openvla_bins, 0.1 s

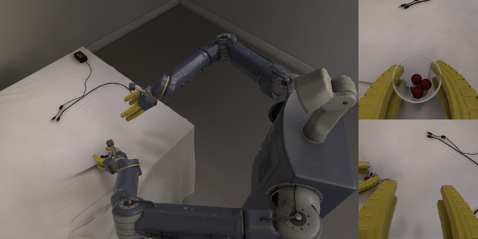R -235 -46 1422, -77 37 52, 5 -78 63, 71. L -342 159 1426, -62 -16 77, 73 -49 49, 46. Camera 1288, 10 -62 -77

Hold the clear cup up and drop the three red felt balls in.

128 128 128 128 128 128 163 130 122 133 128 126 126 100
